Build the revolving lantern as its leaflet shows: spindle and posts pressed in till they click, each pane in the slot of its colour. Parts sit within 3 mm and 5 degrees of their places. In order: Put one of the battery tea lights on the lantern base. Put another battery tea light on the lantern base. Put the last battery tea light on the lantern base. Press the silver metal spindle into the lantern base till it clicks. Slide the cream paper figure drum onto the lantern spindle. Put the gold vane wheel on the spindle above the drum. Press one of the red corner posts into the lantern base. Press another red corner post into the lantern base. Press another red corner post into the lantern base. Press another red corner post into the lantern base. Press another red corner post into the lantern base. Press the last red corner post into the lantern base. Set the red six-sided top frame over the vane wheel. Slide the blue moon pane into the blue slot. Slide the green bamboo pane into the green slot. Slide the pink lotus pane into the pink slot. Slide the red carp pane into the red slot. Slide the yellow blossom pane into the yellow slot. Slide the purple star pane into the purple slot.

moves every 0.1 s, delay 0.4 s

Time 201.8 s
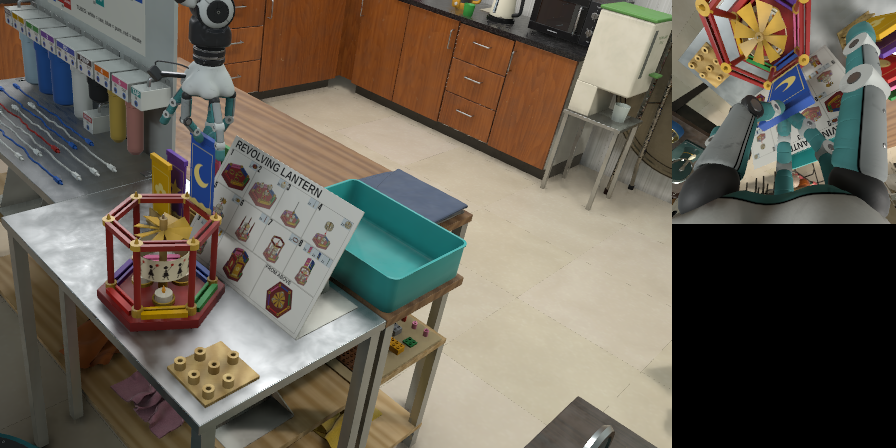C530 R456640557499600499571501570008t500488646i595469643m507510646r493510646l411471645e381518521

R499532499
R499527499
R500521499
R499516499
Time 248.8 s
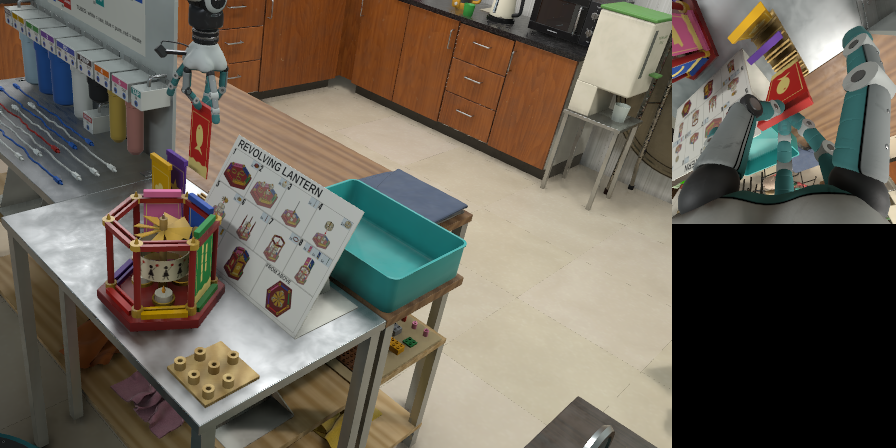C530 R444647626500600501572499570007t500488646i591471644m506509646r494509646l408471644e384542556

R500478450500501501500
R498484446
R497488445i499500500r512477483
R495491445
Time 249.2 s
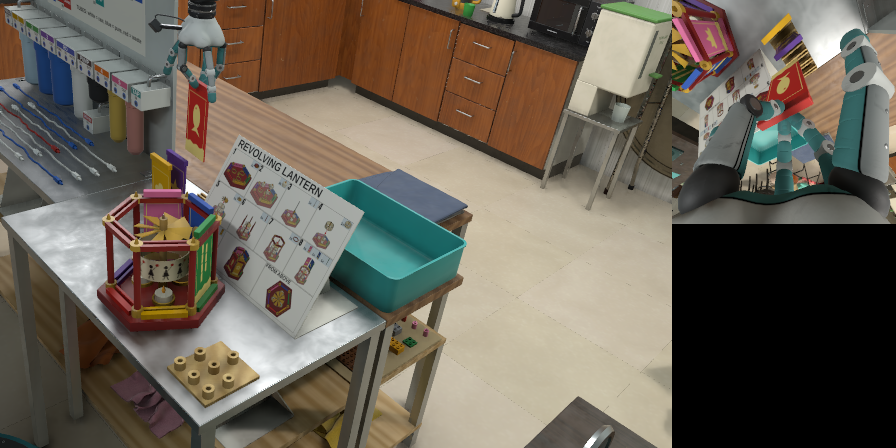C530 R443629610501600502573498568007t500488646i590471645m506509646r494509646l409471645e378525542

R493494445499499500500
R490496445500498500500
R488497446500498501500
R487499446500498501500
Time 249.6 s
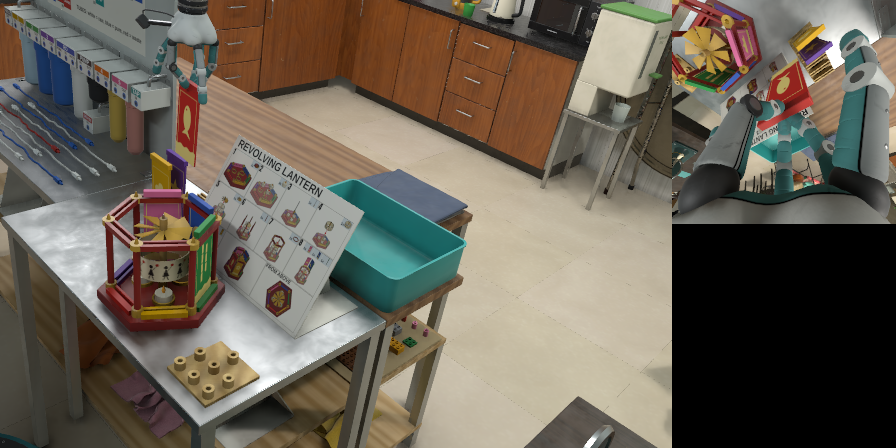C530 R442624590500600502574498568007t500488646i589471645m506509646r494509646l410471645e373517531

R486502446t500524483m488481485r512477482
R486502446
R486502447
R486502450
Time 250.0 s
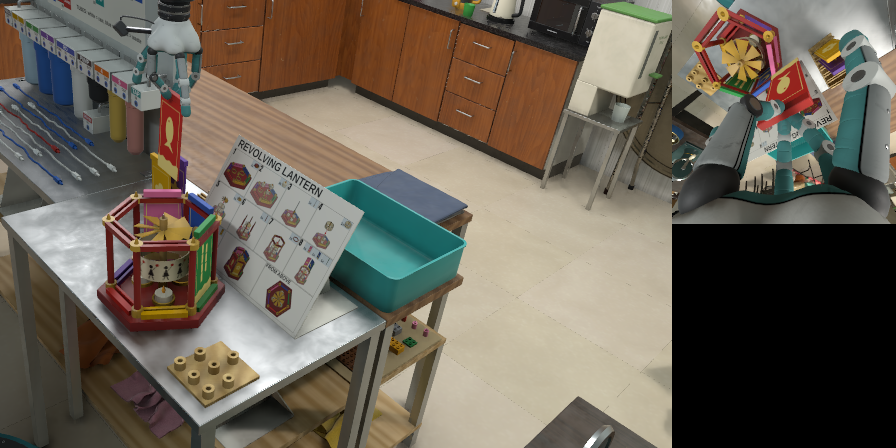C530 R436623565499600503572498570007t500488646i589471645m506509646r494509646l410471645e362508516

R487502454
R489502460
R491502466
R493502473
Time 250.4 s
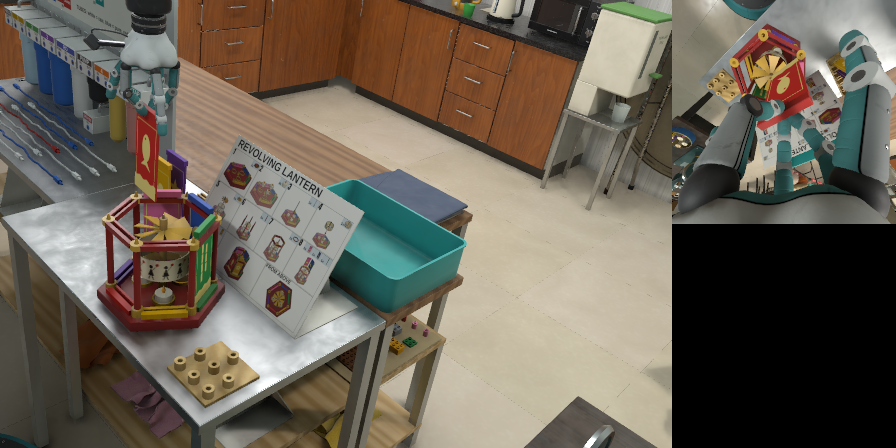C530 R430624545499600503571498570007t500487646i589471645m506509646r494509646l410471645e355505509

R495503480m489481485r512476481
R497507488
R498511494
R500511498
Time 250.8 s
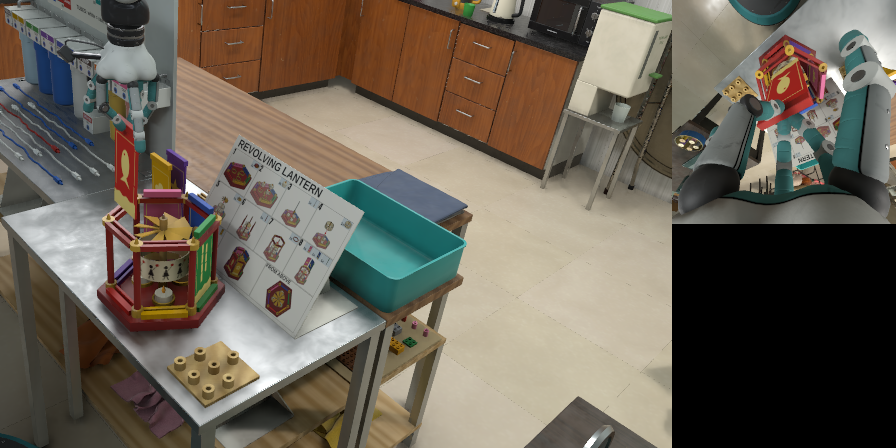C530 R425626529499600503571498570007t500487646i589471645m506509646r494509646l410471645e347504503

R501507500
R500503500
R500501499
hold
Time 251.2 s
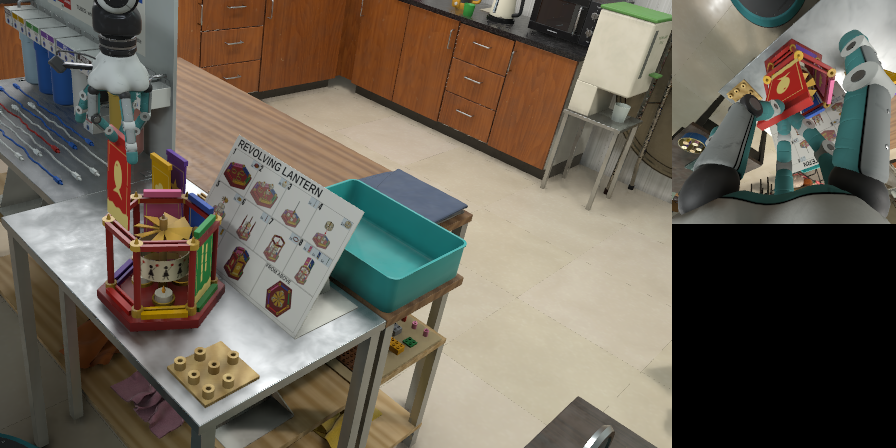C530 R424630525499600503571499570007t500487646i589471645m506509646r494509646l410471645e347504503

hold
hold
hold
R499500500499500499500
R499500500499500498500r511475480
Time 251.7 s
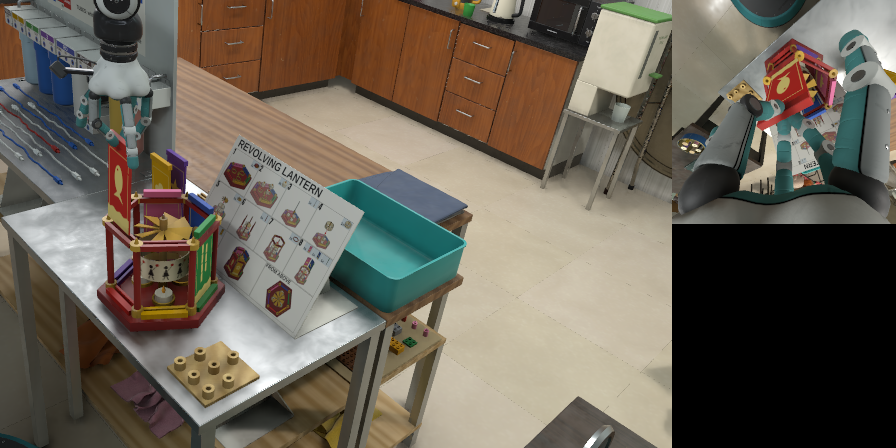C530 R424631525499600502571499570007t500487646i589471645m506509646r494509646l410471645e348504503

R498500500499500498500
R498500500499500498500
hold
hold
hold
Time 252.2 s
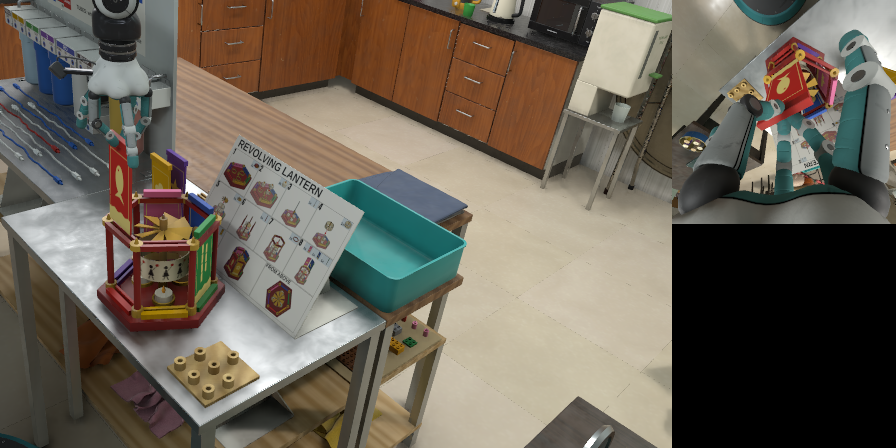C530 R423631525501600501572498570007t500487646i589471645m506509646r494508646l410471645e347504503

hold
hold
Rt500524483m490482486
R501500500
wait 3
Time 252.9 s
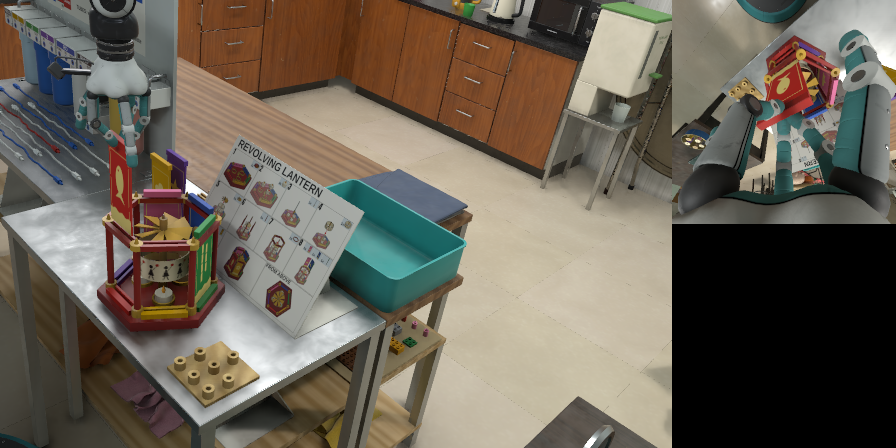C530 R423631525502600501571498570007t500487646i589471645m506509646r494508646l410471645e346504503

R499500499499499500500
R499501499
R500503499499499500500
R500505498
R500505499500499500500
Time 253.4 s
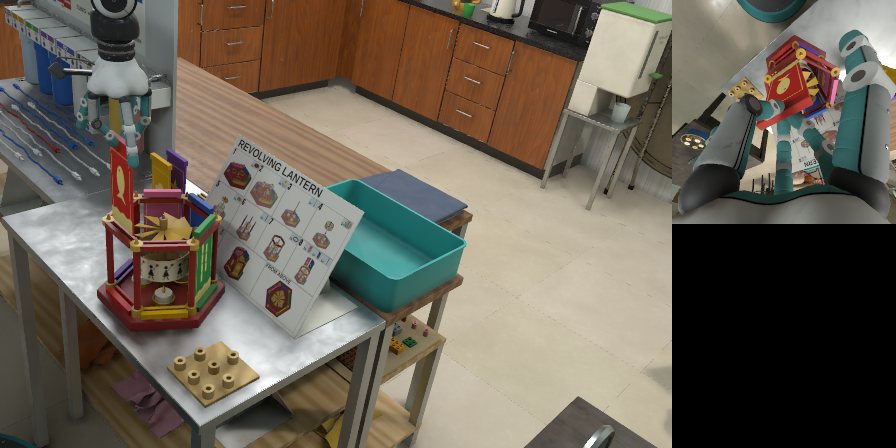C530 R424631525502600500571498570007t500487646i589471645m506509646r494508646l410471645e347504503

R500504499
hold
hold
hold
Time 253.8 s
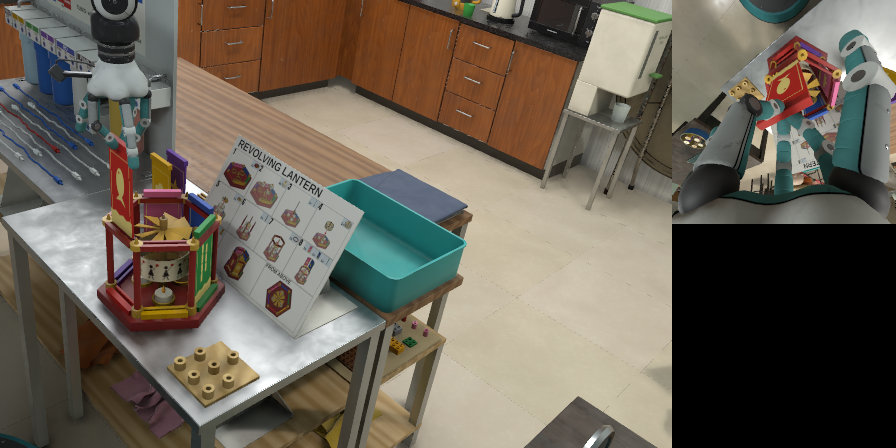C530 R423633525502600499570499571007t500487646i589471645m506509646r494508646l410471645e348504504

R499503499m491482487r511475480
R500509499
R500518500
R500526500
R500535499
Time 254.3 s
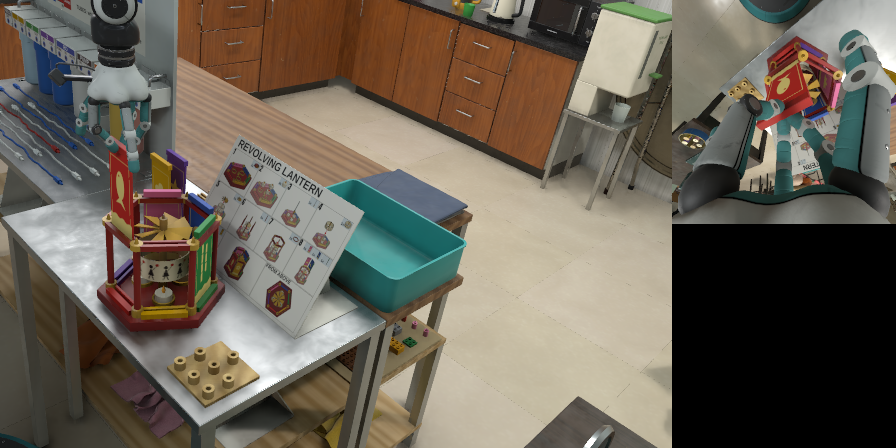C530 R424634525502600499570499571007t500487646i589471645m506509646r494508646l410471645e349504504

R500540499
R499540499500500500500
R499537499
R499532499
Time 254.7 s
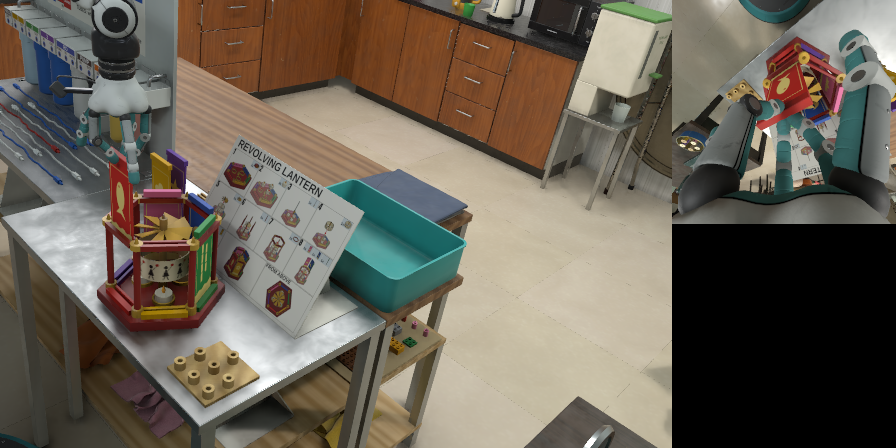C530 R424643525502600499570499571007t500487646i589471645m506509646r494508646l410471645e358506506

R500527499
R500521500
R499517499
R499511499
